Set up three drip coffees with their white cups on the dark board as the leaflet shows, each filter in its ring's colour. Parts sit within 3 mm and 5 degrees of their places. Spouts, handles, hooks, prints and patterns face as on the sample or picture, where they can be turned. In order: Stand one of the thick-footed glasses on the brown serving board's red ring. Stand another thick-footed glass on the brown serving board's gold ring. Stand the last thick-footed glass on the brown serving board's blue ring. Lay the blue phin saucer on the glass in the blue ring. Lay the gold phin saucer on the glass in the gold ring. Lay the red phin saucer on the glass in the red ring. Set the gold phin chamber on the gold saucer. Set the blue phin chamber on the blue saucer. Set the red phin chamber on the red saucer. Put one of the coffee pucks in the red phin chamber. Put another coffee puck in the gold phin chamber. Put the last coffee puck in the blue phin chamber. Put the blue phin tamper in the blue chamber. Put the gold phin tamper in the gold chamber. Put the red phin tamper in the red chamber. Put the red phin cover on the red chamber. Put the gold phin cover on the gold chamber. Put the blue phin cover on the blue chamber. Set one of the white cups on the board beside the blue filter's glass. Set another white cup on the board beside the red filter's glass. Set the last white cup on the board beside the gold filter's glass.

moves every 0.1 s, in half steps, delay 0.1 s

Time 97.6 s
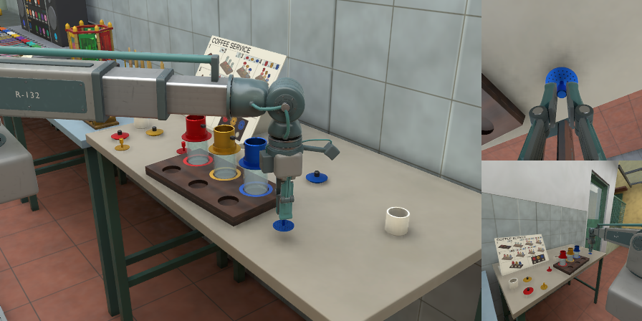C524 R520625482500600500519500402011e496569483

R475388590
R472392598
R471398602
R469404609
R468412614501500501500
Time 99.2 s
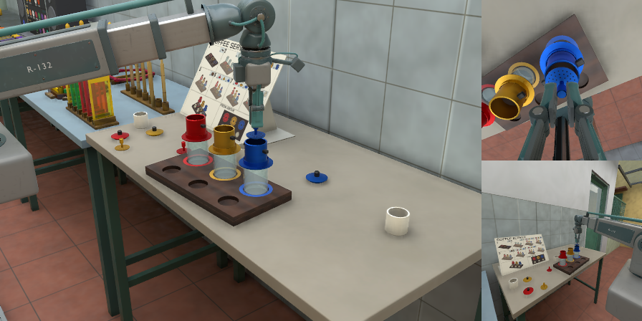C524 R508596527500600500519500402011e484543522

R500530500
R500542500
R500544500
R500538500
R500530500500500500510
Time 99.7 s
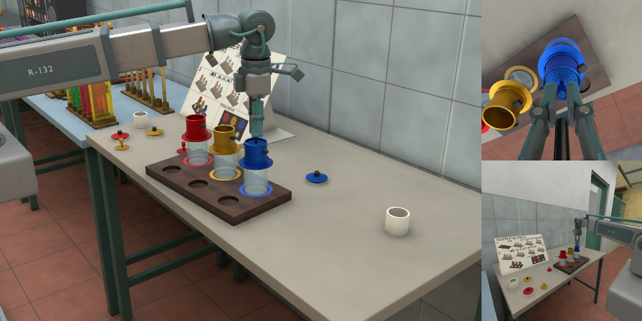C524 R508602527500600500519500402011e484548522

R499518499
hold
hold
hold
hold
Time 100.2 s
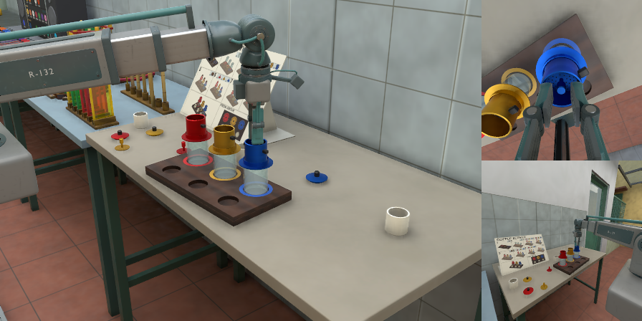C524 R508605527500600500519500402021e484551522

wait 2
R494486506
R485470516500500500509
R458458537
R430456561500498500500
R408466581500496500500
R395478591500494500500
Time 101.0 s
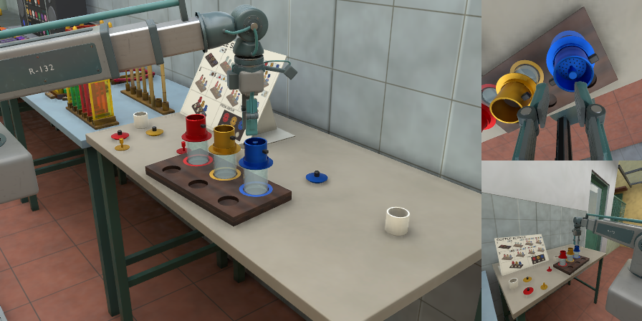C524 R503600531500600500519500402030e479546525

R390490594500494500500
R387498597500494500500
R387504597503494500500
R387508597503494500500
R386512595501494501500
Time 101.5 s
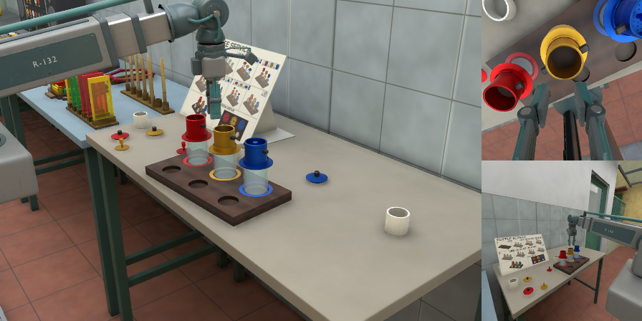C524 R481597550501600500523499403030e459545540

R386516595501494501500
R386520595501494501500
R387522594501492501500
R386526592
R387530591501494501500
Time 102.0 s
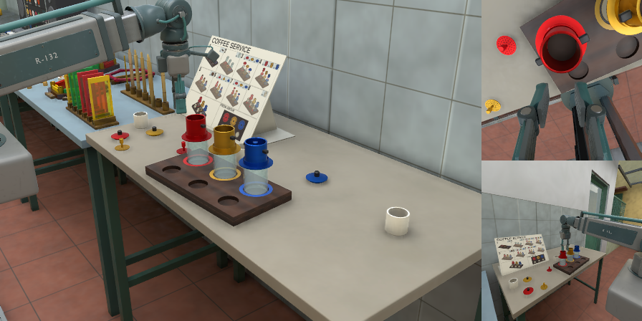C524 R459601570501600500527500404030e439548555

R387534591500494500500
R387536591500492500500
R388540590
R388546590501494501500
R391554587501494501500
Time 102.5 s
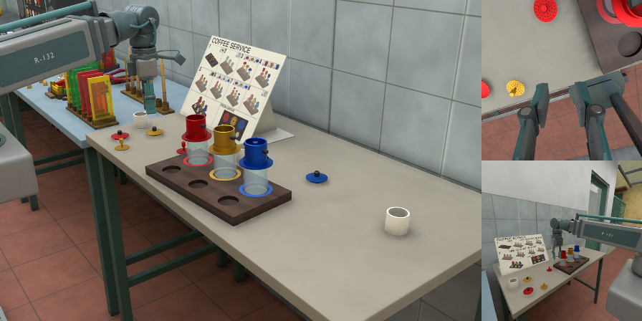C524 R436607588501600499532499405030e420553569

R394562584501494501500
R404576577501494501500
R418586565
R441582546501496501500
R465568527
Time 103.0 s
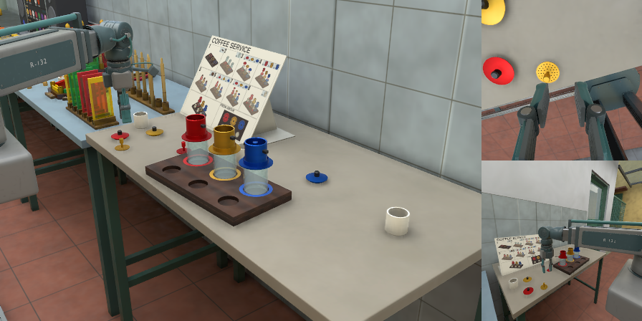C524 R417618603501600500535499406030e404563582

R485544513
hold
R499508501
hold
hold
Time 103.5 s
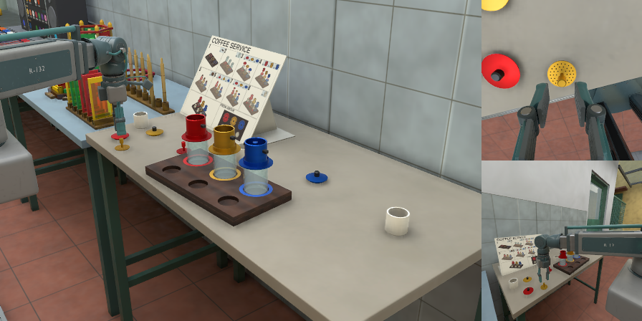C524 R411629608500600500536500407030e401571585

R500516500
R500530500
R500536500
R500532500500500500477
R501522499
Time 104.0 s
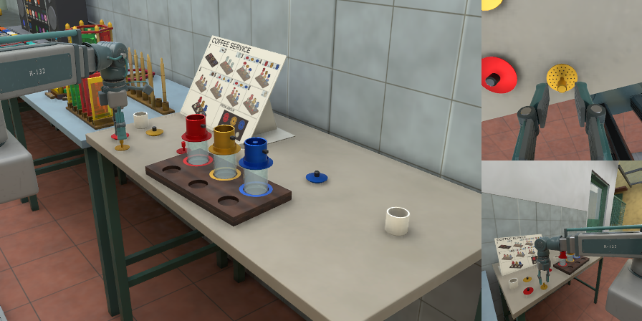C524 R411634608500600500536500407030e401573585

hold
R500506500
R500502500
hold
hold
R500502500500500500496
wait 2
R500488500
R501470499
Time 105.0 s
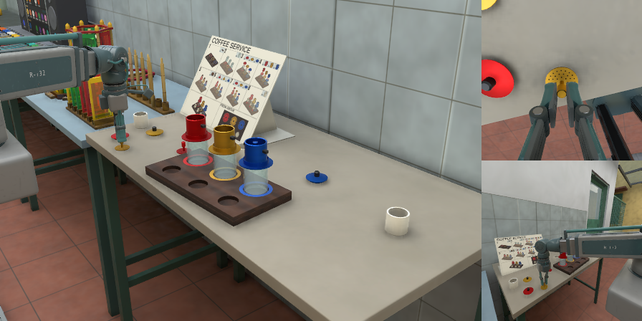C524 R411635608500600500536500407011e401576585

R507436496
R514408488
R531392477
R545386465
R563392452
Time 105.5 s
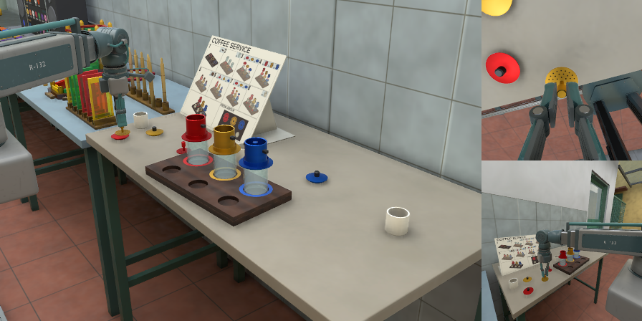C524 R414621606500600500536500407011e402566584

R577400441
R591414432
R598428425
R603440422
R606452419
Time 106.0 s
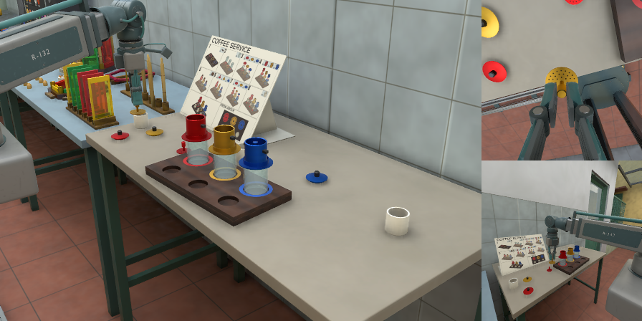C524 R430602593500600501536501407011e414550574

R610460417
R612468416
R613474415
R613480415
R613484415
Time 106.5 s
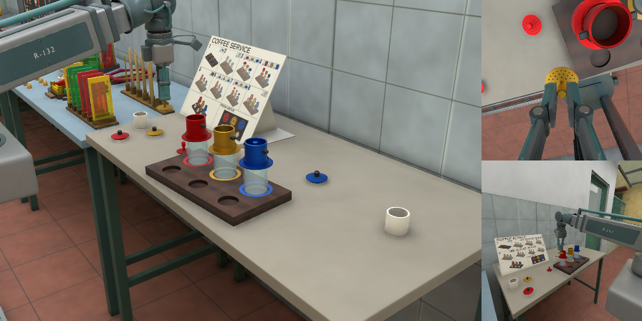C524 R452595577500600501536501407011e432544562

R615490413
R615494413
R615500413
R612504416
R605508420
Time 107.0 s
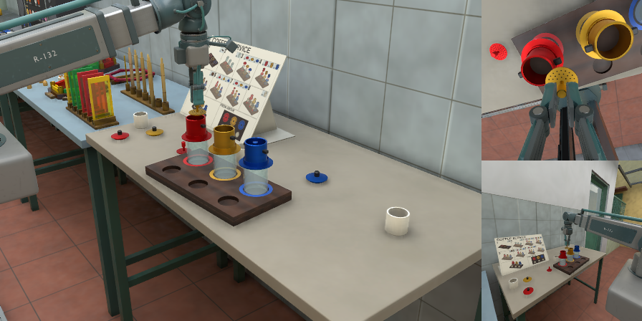C524 R475593559500600501536501407011e452541549

R585514438499500501500
R561516454
R535514475
R515508487499500499500
hold
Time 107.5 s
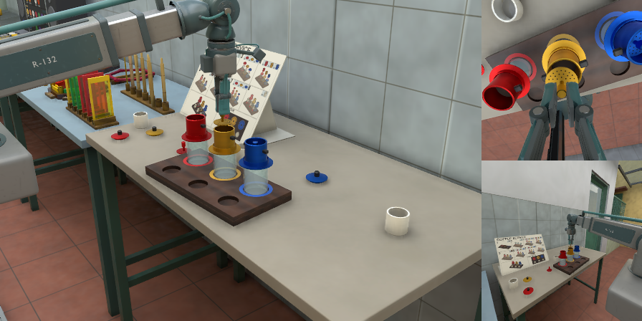C524 R489596549499600500537501407011e466543540

R501500499
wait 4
R499500501
hold
hold
R500514500
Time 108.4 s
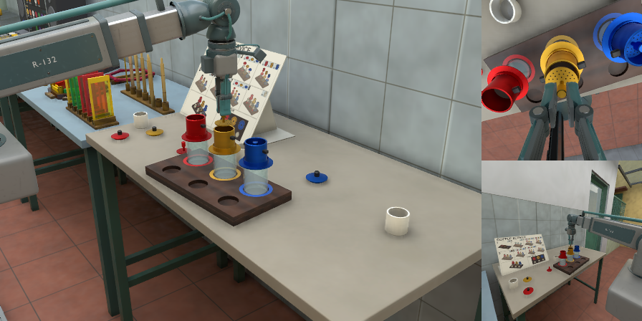C524 R489596549500600500536500407011e467543539

R500528500
R500542500
R500544500
R500540500
R500530500501500499510
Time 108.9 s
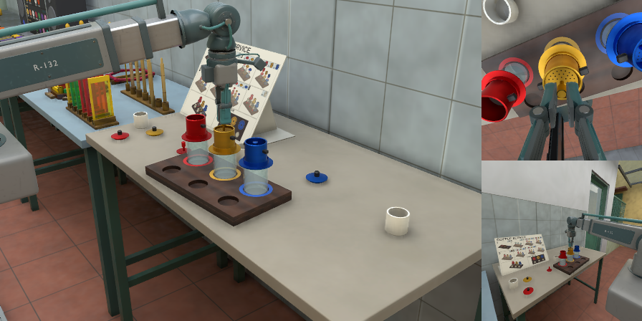C524 R489601549500600500536500407011e467548539

hold
hold
R500502500
hold
hold
